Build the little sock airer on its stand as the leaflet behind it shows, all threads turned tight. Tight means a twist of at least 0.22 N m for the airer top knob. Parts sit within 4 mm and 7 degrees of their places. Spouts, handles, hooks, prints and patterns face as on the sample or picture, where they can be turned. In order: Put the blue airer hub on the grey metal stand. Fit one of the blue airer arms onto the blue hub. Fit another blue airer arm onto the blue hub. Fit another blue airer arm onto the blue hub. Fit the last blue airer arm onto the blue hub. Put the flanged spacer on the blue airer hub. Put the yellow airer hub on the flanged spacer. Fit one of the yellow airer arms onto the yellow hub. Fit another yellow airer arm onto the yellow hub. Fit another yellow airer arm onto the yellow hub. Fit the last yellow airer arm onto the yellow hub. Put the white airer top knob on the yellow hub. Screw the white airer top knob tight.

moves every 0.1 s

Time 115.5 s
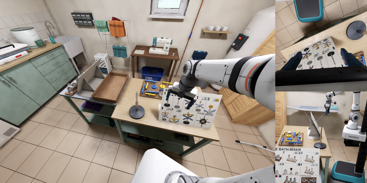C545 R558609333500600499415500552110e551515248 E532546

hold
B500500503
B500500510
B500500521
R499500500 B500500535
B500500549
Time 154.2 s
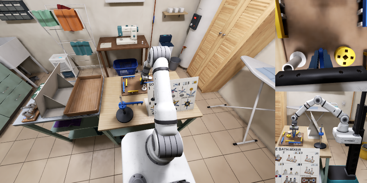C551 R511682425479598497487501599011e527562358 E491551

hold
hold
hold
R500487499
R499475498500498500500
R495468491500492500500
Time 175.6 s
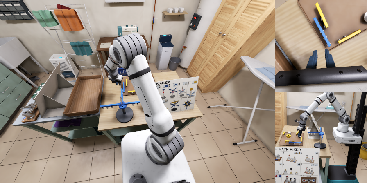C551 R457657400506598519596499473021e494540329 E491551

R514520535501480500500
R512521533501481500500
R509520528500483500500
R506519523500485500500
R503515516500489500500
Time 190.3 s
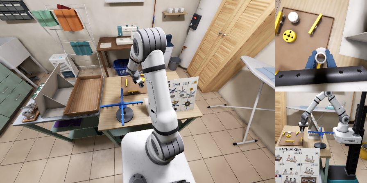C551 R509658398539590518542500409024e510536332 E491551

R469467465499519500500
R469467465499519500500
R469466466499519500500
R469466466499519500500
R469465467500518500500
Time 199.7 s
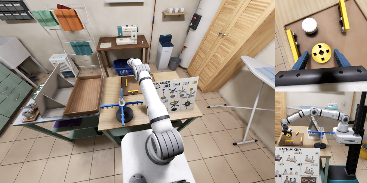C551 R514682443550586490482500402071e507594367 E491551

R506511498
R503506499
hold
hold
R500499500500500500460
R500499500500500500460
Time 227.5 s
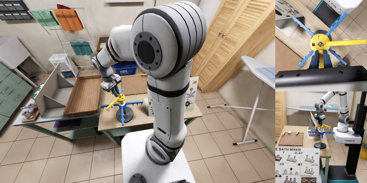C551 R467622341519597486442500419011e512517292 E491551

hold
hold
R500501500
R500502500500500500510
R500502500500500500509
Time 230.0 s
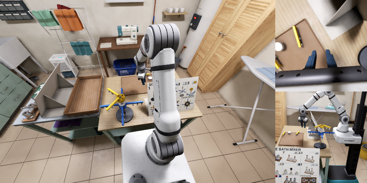C551 R517651398520598493471499404026e519533330 E491551

R536529538500488500500
R536529538500490500500
R535529536501492500500
R532526531
R527523524
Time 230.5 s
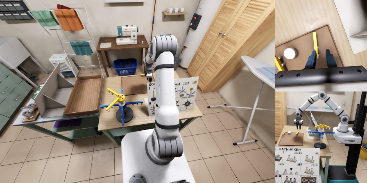C551 R535666415520598495484499401026e527546346 E491551

R520519515
R513514507
R507507502
hold
hold
hold
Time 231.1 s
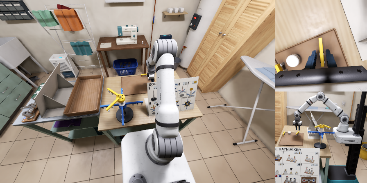C551 R540671418520598496484499401026e530552351 E491551

hold
R505507499
R510515498
R515520498
R516521498
R513517498500499500500
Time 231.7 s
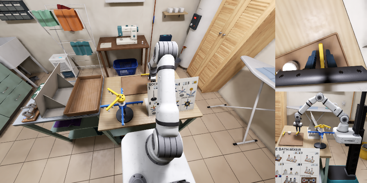C551 R545678418520598496484499401026e533555354 E491551

R509513498
R505507499
hold
hold
R500499500500500500474
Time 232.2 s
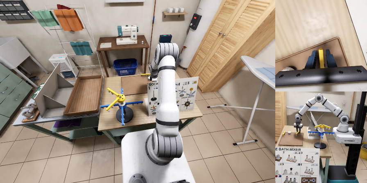C551 R547682417520598496485499401026e534557355 E491551

hold
hold
hold
hold
hold
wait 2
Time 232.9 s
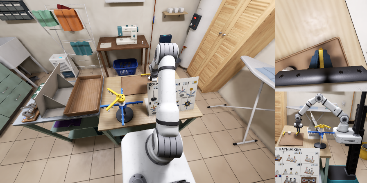C551 R547681417520598496485499401011e534557355 E491551

R500487499
R499475499500502500500
R495469495500508500500
R489471490500514500500
R483474485500518500500
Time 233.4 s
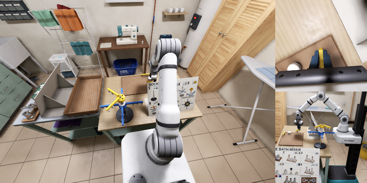C551 R545671415520598494475499403011e533550350 E491551

R479476481500520500500
R477478479500520500500
R477479478499520500500
R477480478499520501500
R477480478500520501500
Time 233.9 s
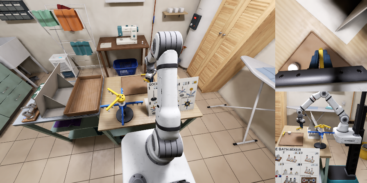C551 R533658404516598487439500420011e528541341 E491551

R477480478500521500500
R477479478500521500500
R477479478499520500500
R477479478499520501500
R477479478500520501500
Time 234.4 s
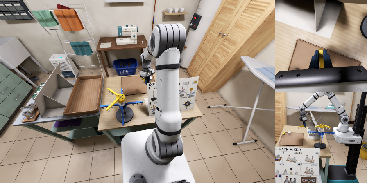C551 R522649393512598482417500445011e524533332 E491551

R477478478500520500500
R477477477500520500500
R477477476500520500500
R477476476500520501500
R476476475499520501500
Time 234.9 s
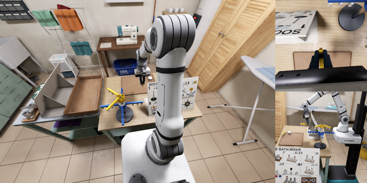C551 R509635380504598480402500481011e522525319 E491551

R476475476499520500500
R476475475499520500500
R475474474500520500500
R475474472500520501500
R475473472500520501500
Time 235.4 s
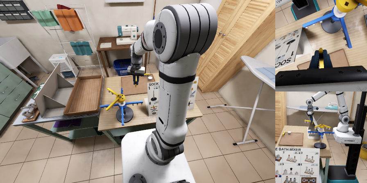C551 R497624368498598480401501514011e522518304 E491551

R475474471499520500500
R474476470499520500500
R473480470500520501500
R476487472500518501500
R480494475499516500500
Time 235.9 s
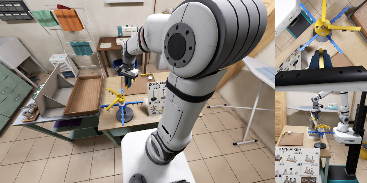C551 R483612352490598482413500550011e524514288 E491551

R485501483499512500500
R491504489500508500500
R496504495
hold
hold
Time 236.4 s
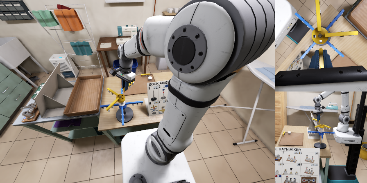C551 R480614347489598483419501558011e525514284 E491551

hold
R497500495
R493501491
R492503489
R493504490499500501500
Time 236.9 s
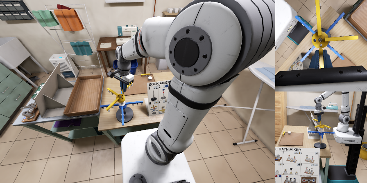C551 R477615344489598483419501558011e525514283 E491551

R495504494
R497504497
R499506499
R500508500
R500511500
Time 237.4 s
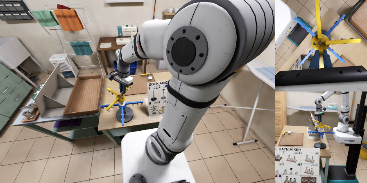C551 R476617343488598482418501558011e524514284 E491551

R500513500499501501500
R501515500
R500515500499501501500
R500511500
hold
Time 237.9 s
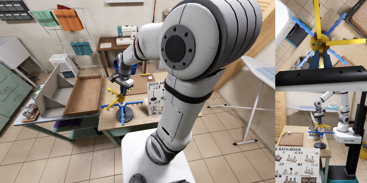C551 R476622343486597480419500559011e523514287 E491551

hold
R500501500
R500497499
hold
hold
hold
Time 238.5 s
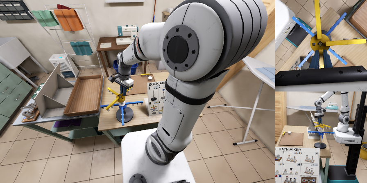C551 R476622343486597481419500559011e523514286 E491551

R500499500
hold
R500501500
R500502500500500500510
R500502500500500500509
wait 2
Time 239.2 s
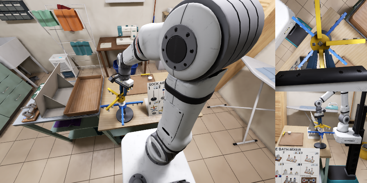C551 R476622343486597481419500559020e523514287 E491551

R501498500500500500506
R502488502
R504477507
R510474521500502500500
R516480535500504500500
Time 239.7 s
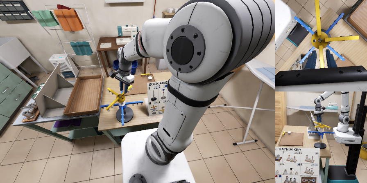C551 R477616345486597481419500559026e525514285 E491551

R520493547500509500500
R522504552500514499500
R523511553500517499500
R522515553500518499500
R522518553501518500500
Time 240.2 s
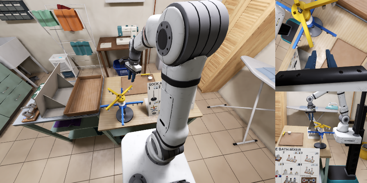C551 R489616372483597484436501577026e523518302 E491551

R522520552501517500500
R523521552501515499500
R522522551501514499500
R522523551501513500500
R522524550501512500500
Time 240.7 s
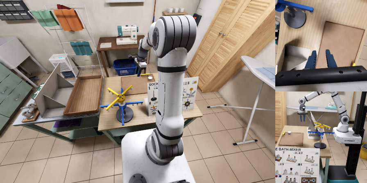C551 R500627399480597490459501591026e525527323 E491551

R522524550500510499500
R521525550500509499500
R521526550501508500500
R521526549501507500500
R521527549501507499500
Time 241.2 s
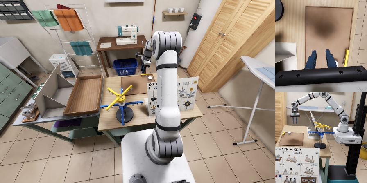C551 R512640425479597493473502596026e528544344 E491551

R520528548501506499500
R519530548501506500500
R518531547501506500500
R516533546501507499500
R512535544501507499500
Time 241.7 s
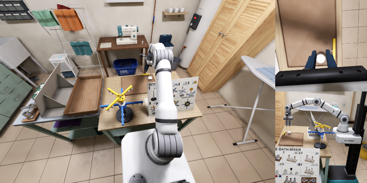C551 R521655449479598495485501599026e533571363 E491551

R505536536501506500500
R499534527
R494526516
R492518507
R494509502
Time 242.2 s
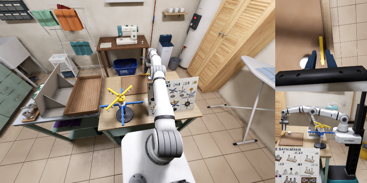C551 R521670461479598497490501599026e533599371 E491551

hold
hold
hold
R494507499500500498500
R489515498501500496500
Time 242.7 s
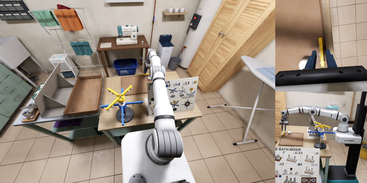C551 R520672461480598497490501599026e532599371 E491551

R485521498501500494500
R485520499502500494500
R487518499501500495500
R490512499501500496500
R496506499
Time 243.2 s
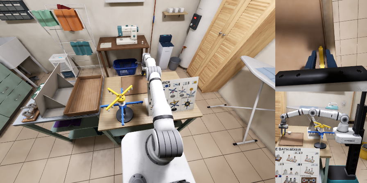C551 R513682460489599499490500599026e526600371 E491551

hold
R500500500
R500500500500500500474
R500500500
hold
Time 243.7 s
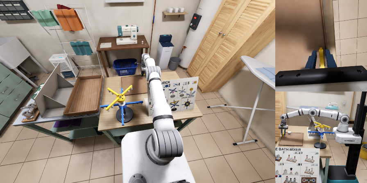C551 R513682461490599499490499599021e525600371 E491551

hold
hold
hold
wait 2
R500488500
R499476498500501500500
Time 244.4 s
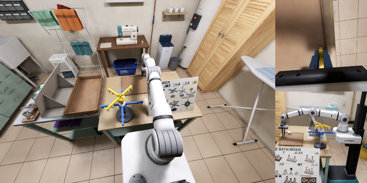C551 R513681460490599499490500599011e525600371 E491551

R497464489500502500500
R494461478500503500500
R491457470500505500500
R490457466500508500500
R489457464500510500500
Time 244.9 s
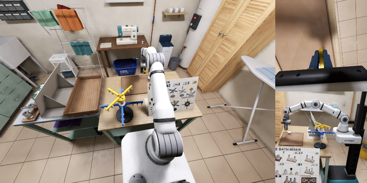C551 R510661450490599501498499600011e524570362 E491551

R488459463499511500500
R487460462499511500500
R488461462499511500500
R488462460499511500500
R488463459499511500500
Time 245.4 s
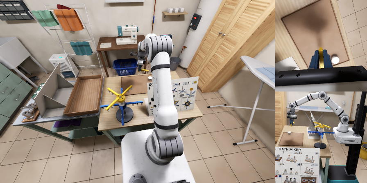C551 R503640430490599503518499598011e522544344 E491551

R487465458499511500500
R487466457499511500500
R487467455499510500500
R488469454499510500500
R488471453499509500500
